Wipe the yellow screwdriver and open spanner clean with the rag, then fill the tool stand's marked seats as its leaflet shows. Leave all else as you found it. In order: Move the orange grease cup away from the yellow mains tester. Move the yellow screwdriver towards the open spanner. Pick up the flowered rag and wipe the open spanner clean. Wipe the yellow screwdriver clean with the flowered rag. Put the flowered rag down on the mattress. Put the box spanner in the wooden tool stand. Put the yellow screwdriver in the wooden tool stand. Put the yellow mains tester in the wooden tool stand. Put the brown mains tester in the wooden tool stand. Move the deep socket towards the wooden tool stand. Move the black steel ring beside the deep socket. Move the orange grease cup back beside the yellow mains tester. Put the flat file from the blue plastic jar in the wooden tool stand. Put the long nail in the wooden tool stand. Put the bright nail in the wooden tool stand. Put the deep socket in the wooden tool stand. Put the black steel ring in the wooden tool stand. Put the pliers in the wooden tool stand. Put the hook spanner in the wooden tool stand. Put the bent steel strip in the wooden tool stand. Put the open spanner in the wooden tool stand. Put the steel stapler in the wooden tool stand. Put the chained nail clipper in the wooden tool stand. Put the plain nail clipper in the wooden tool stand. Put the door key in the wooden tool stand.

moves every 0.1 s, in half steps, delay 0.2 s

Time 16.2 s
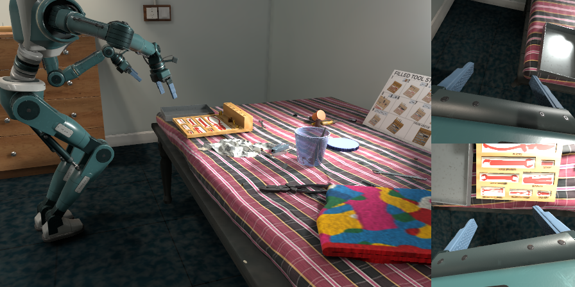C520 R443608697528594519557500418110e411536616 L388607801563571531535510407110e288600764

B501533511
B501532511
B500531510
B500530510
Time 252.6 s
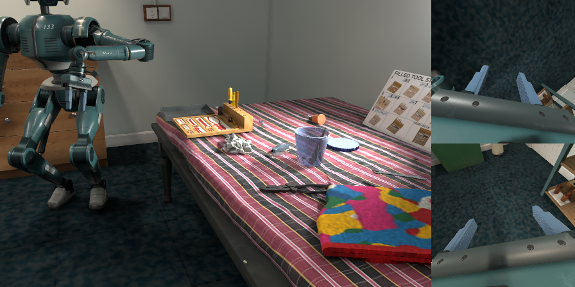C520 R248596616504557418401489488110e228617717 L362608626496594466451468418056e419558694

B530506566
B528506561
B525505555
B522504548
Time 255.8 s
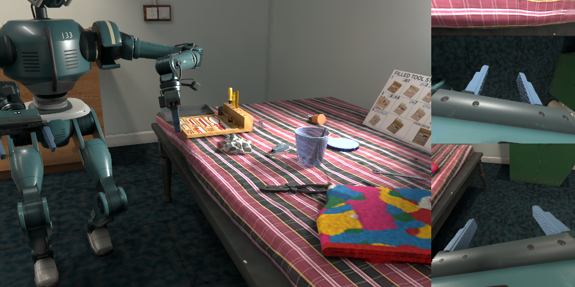C520 R382596477551557436427489433110e310617546 L469608553517594470508469405056e476558643

B529499508
B521499506
B512499503
B505500502
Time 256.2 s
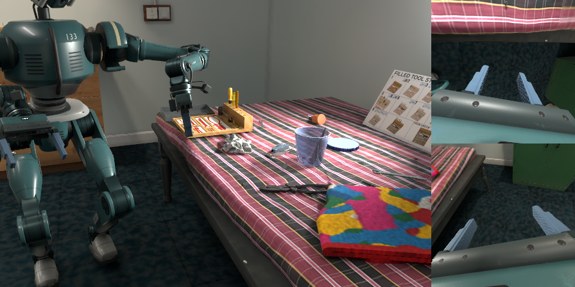C520 R392596467553557437429489431110e318617533 L477608544517594471510469406056e481558634

B506499504
B513498509
B524496515
B534495522
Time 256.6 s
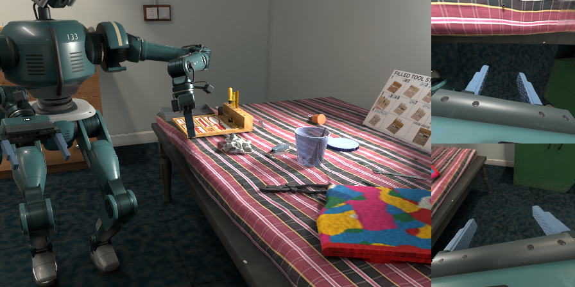C520 R395596464554557438430489430110e321617529 L479608543518594471512468406056e482558633

B542494527
B550494532
B556493537
B561492540
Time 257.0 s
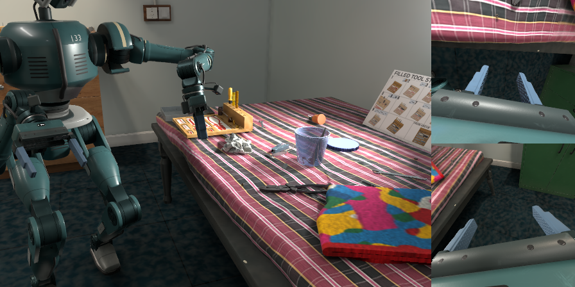C520 R413596452559557442435489424110e334617511 L490608537520594472519468407056e486558627

B563492542
B566492544
B567492544
B566491543
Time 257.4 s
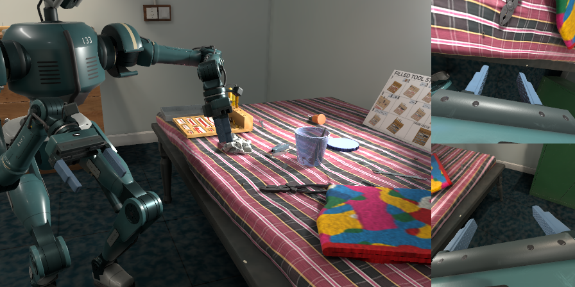C520 R440596438565557449444489418110e351617491 L507608531523594475530468410056e492558621

B563492542
B560493540
B555493536
B548493532
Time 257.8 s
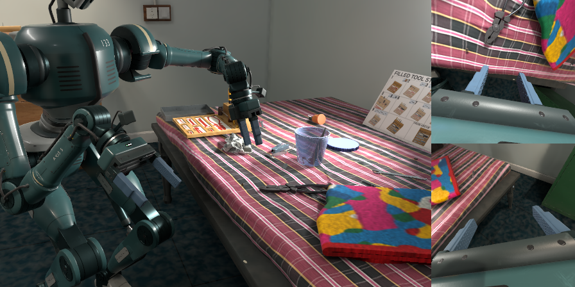C520 R473596424571557458456489411110e378617465 L527608526526594478541469415056e500558613

B540494527
B532495521
B523497515
B514498509
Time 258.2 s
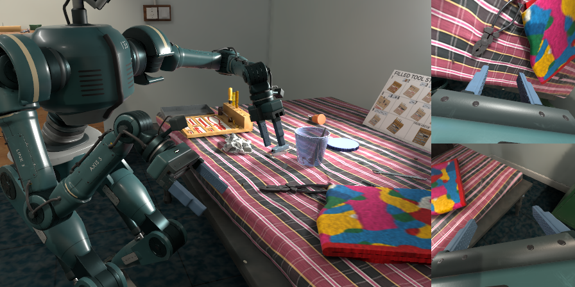C520 R499596418574557465465489407110e405617446 L543608524528594481550469419056e509558607

hold
hold
hold
hold
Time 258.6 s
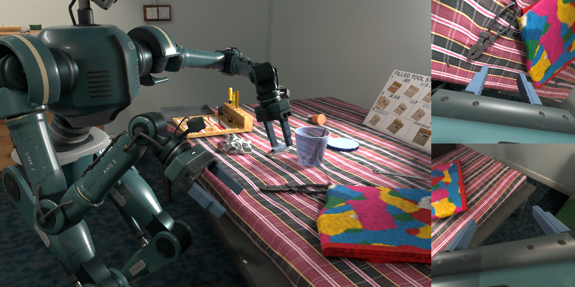C520 R503596417575557466466489406110e408617444 L546608523529594481551469420056e510558607

hold
R457512475506502516500 L530502542505496504500
R415524448514504531500 L561504584510490507503
R401526440517504536500 L573502602510488509500
R398528441516504538500 L571502600510490509503
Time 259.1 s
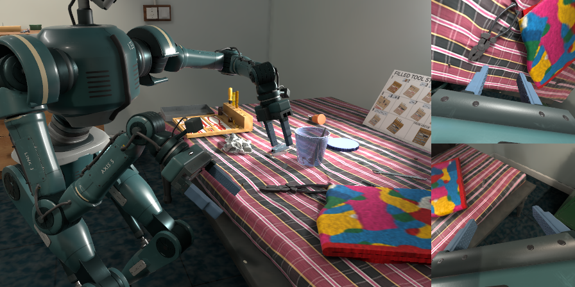C520 R497598413570564468466489406110e406617440 L550608530527595485553472420056e508556610

R396528441516506540500 L571502600510490507500
R396526441516506540500 L571504600512488508500
R398526441516504540500e446466422 L571504600512488508500
R405524446515504535500e414446396 L570502597512488508503
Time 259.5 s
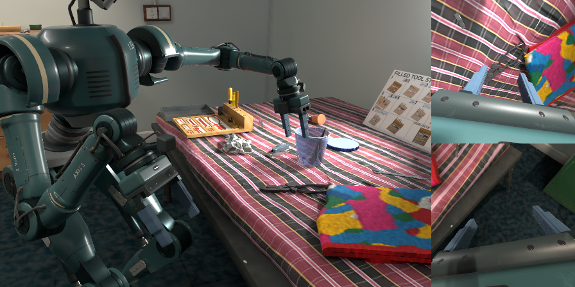C520 R475604400548584474466491406110e401614430 L566609552522597494561482423060e505554613

R437514465510504524500e435456429 L570502597512488508500
Re478482475 L571504600512490508500
R498500499 L574504598510490507500
L568504590511490505500
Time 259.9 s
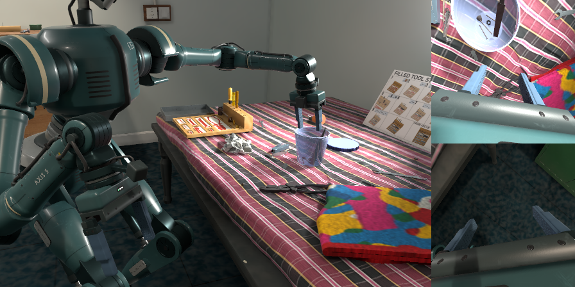C520 R459608391529594481465492407110e389606416 L579610571515599503568492427063e507555610

L540502555508494502500
hold
L502498501502498499500
hold
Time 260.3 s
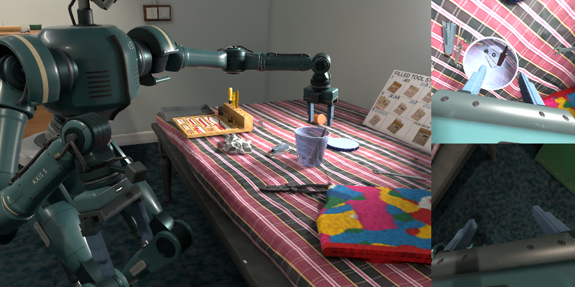C520 R459608391529594481465492407110e388606416 L592611589510599510573500432063e513557602

hold
hold
hold
hold
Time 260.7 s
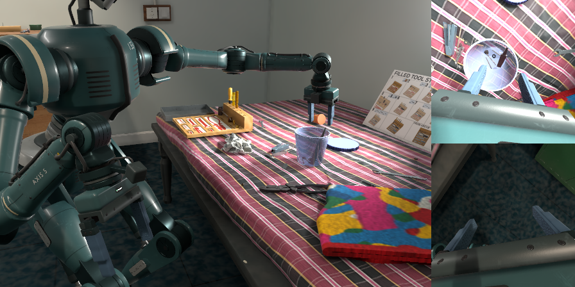C520 R459608391529594481465492407110e388606416 L592610589510599511573500432063e514557602

L500498500
hold
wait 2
L501528504500502500495
L502558509502506499500e500508500
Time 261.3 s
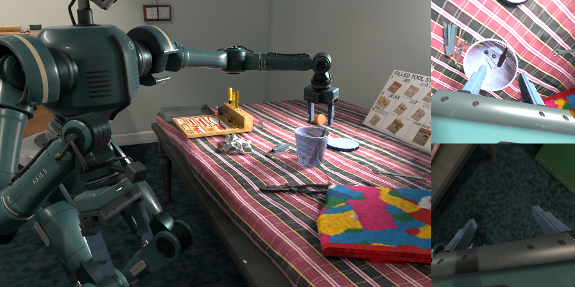C520 R459608391529594481465492407110e388606416 L592610589510599511573500432063e514556602

L502570509502506499495e499514498
L502564507501504498500
L501558504501504498495
L495564509
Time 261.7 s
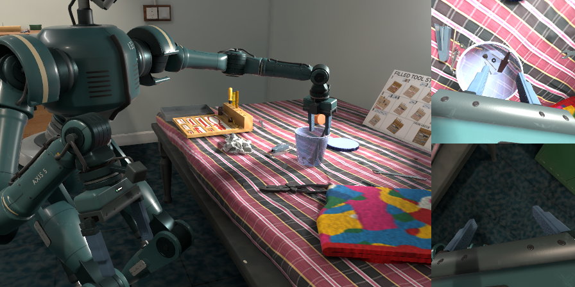C520 R459608391529594481465492407110e388606416 L593621590513599510571498430054e513559601

L501546504502502501495
L500522500
L500514500500500500495
L500506500
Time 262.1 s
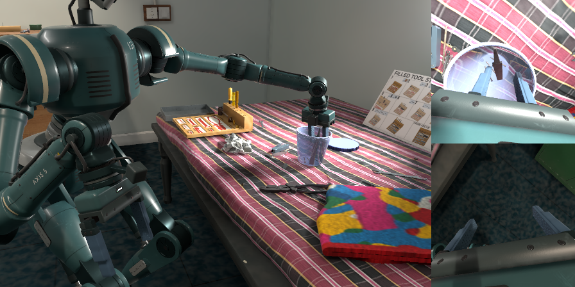C520 R459608391529594481465492407110e388606416 L593632592513598512570500428043e513563600

L500500500500500500495
hold
L500500500500500500495
L500502500
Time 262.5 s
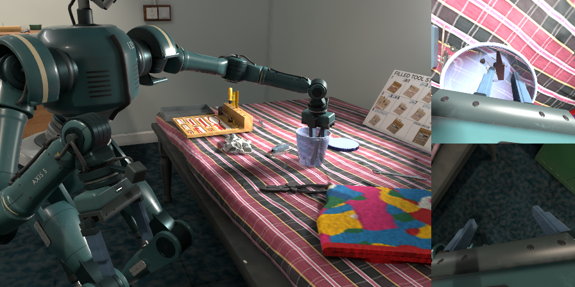C520 R459608391529594481465492407110e388606416 L593633592512599512570500428033e513563599

L500506500500500500497
L500510500
L500512500
L500512500
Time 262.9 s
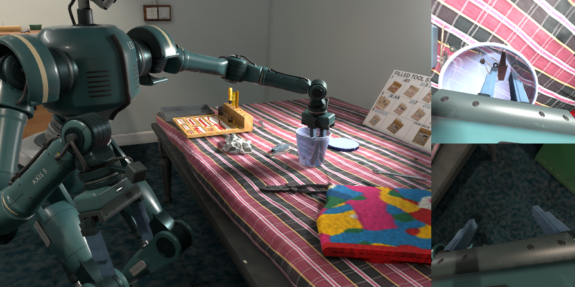C520 R459608391529594481465492407110e388606416 L593634592512599512570500428025e513564599

L500512500
L500510500
hold
L500502500
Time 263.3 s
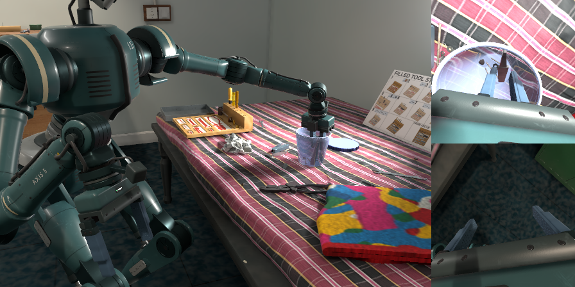C520 R459608391529594481465492407110e388606416 L593636592512599512570500428025e514565598

hold
hold
L500500500500500500475
hold
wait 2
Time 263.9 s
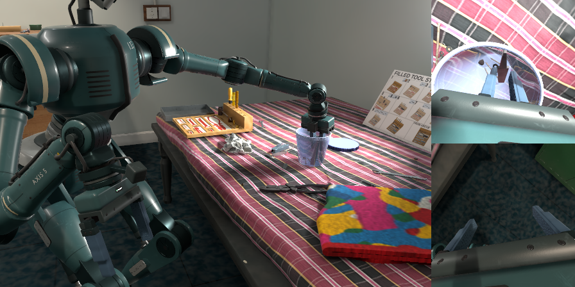C520 R459608391529594481465492407110e388606416 L593637592512599512570500428016e514565598

hold
hold
L500468500
L500432500
L500408500
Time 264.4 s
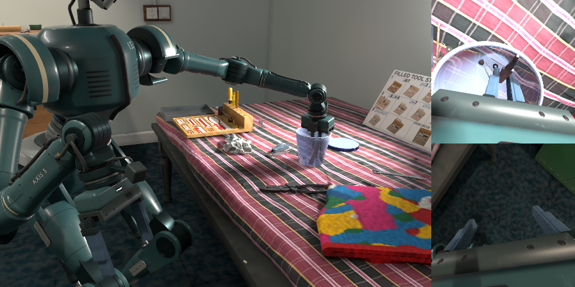C520 R459608391529594481465492407110e388606416 L593634591512599512570500428015e513564599

L498400499
L499398498
L494402492502502501500
L485418479506520493500
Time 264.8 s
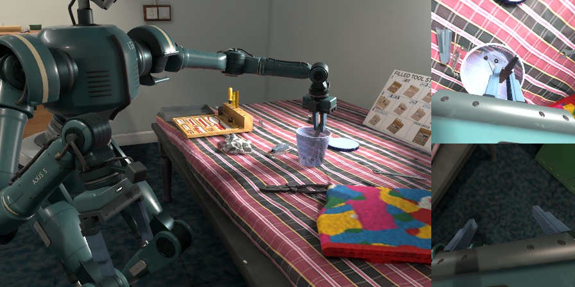C520 R459608391529594481465492407110e388606416 L593616591513598512570500428015e513559603

L476434466510538486500
L468452453512548481500
L462466443510552480500
L458480438508552479500
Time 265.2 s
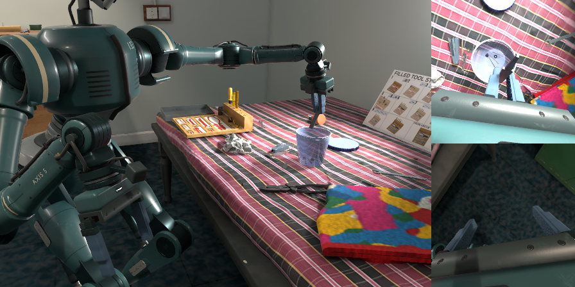C520 R459608391529594481465492407110e388606416 L588598584525596514550499414015e507552611

L457490433507552477500
L455500431505554476500
L455508431502554478500
L459520434500552477500
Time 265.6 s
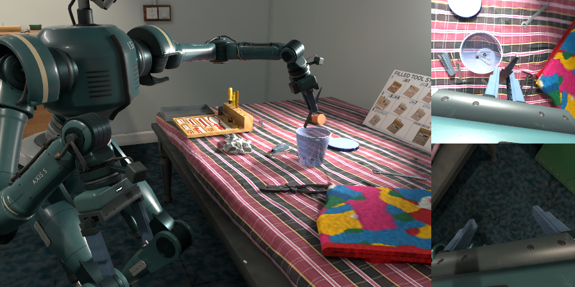C520 R459608391529594481465492407110e388606416 L578595570546589505512499401015e499548620

L461534439498552477500
L465544442495552476500
L467548447494550477500
L478532467495532488500
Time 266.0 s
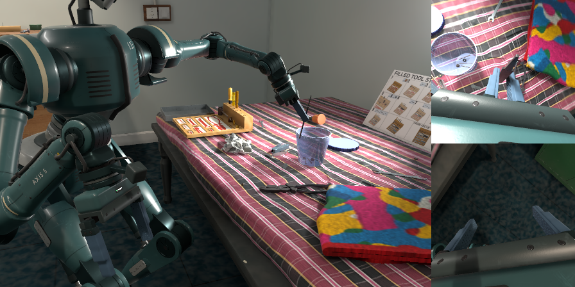C520 R459608391529594481465492407110e388606416 L570601556559579483473500404015e492545625

hold
L498500499500500500500
hold
hold
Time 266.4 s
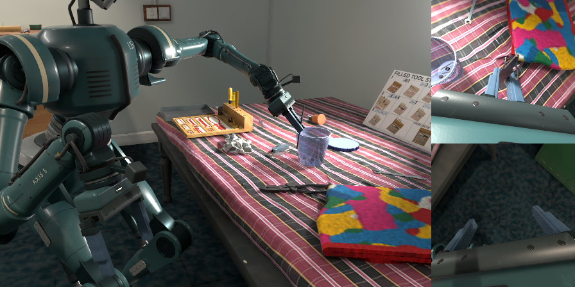C520 R459608391529594481465492407110e388606416 L567605552560575473459500409015e491544626

hold
B499502506
B499505517
B499508529
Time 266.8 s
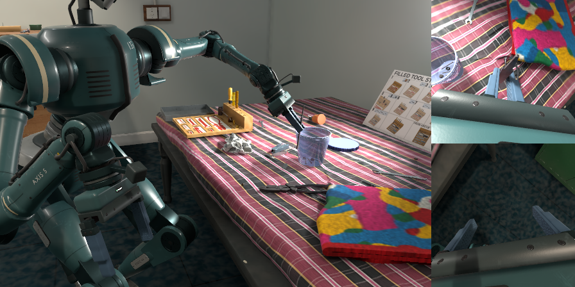C520 R460608392529594481466492406110e389606416 L567605553561575474460500408015e491544627

B499511539
B498514549
B498517558
B497518565
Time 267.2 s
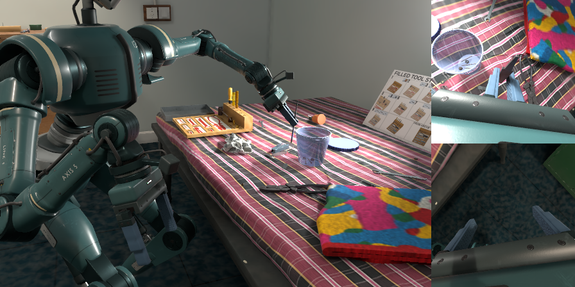C520 R473608401530594484474492404110e398606418 L564605571563575480469500405015e484544635

B497520571
B497521575
B497521576
B497521576
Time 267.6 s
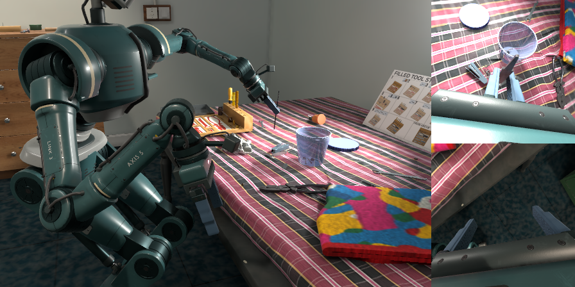C520 R500608425533594491495492400110e421606425 L554605611566575493489500401015e463544655

B497520574
B497520570
B497518564
L500500500 B497516557
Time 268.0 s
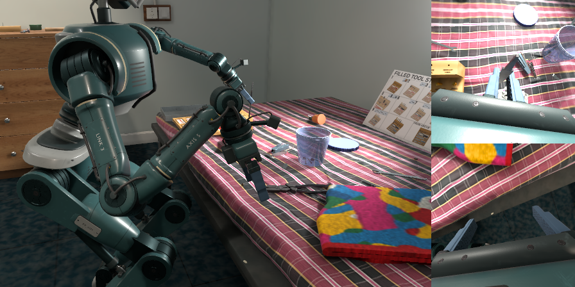C520 R525608461534594499520492402110e452606444 L530605655565575510515500401015e426544677

B498513548
B499510537
B500507527
B500505516
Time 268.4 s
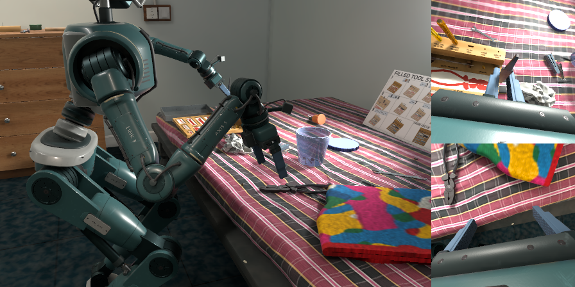C520 R534608484534594504534492406110e463606455 L512605676563575519529500404015e408544683

hold
hold
hold
hold
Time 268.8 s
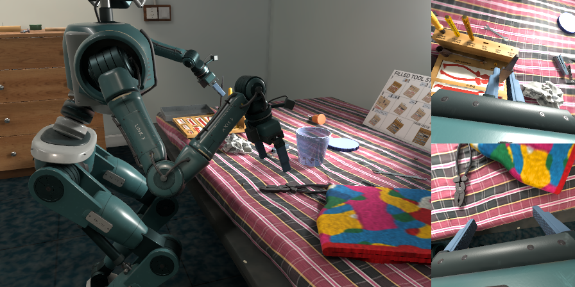C520 R536608490534594505537492408110e467606461 L506605682562575521532500405015e401544685

hold
L527500533
L554500566
L566500577500502500500
L566498577
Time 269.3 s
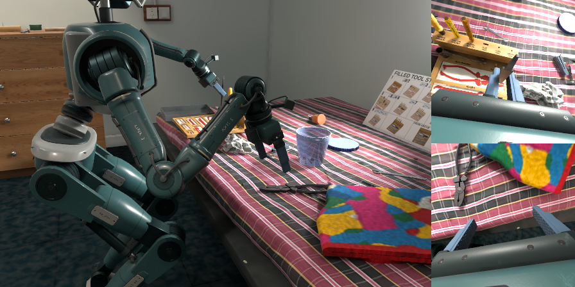C520 R536608490534594505537492408110e467606460 L509605684562575521532500405015e402545685

L566498577501502497500
L561502573
L540516551
L519530524
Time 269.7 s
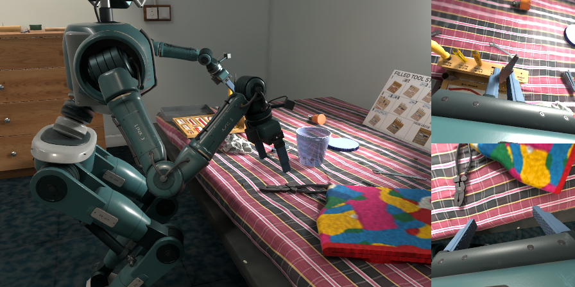C520 R536608490534594505537492408110e467606460 L525606703563575520531500405015e417555685

L505524509
hold
L500500500
L500500500
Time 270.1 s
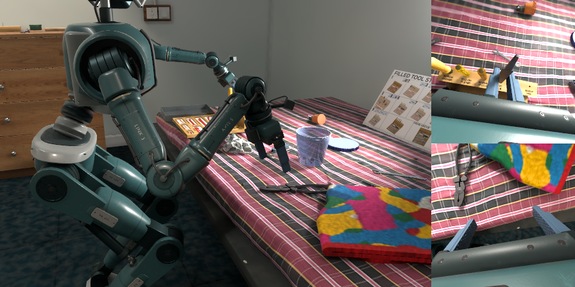C520 R536608490534594505537492408110e467606460 L529611708563575520531500405015e421557684

L500502500
L506508499501500497500
L511512495503498493500
L509508495
L502502496
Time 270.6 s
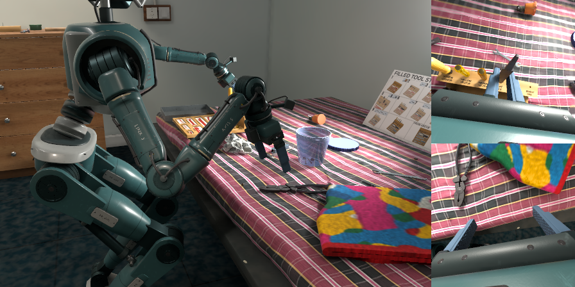C520 R536608490534594505537492408110e467606460 L530612708564574521531500405015e421558684

hold
L500500500
hold
L500504500
L500510500
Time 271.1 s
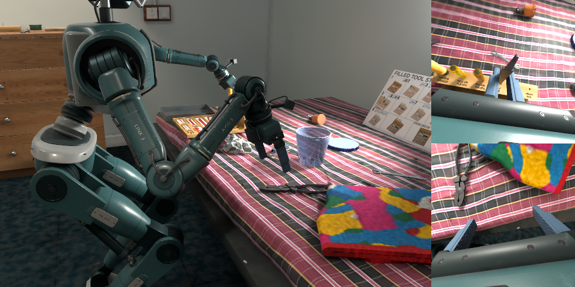C520 R536608490534594505537492408110e467606460 L530613707565573522532500405015e421558684

L500512500
L500510500
L498510501
L498516501
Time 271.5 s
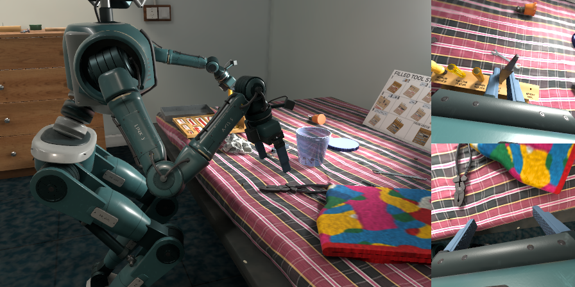C520 R536608490534594505537492408110e467606460 L530614707565573522532500405015e422559684

L500500500
hold
hold
hold
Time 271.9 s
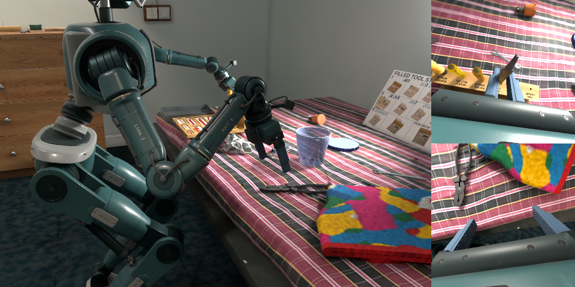C520 R536608490534594505537492408110e467606460 L530614707565573522532500405015e421559684

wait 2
L499496498
L499494498
hold
L500496500
hold
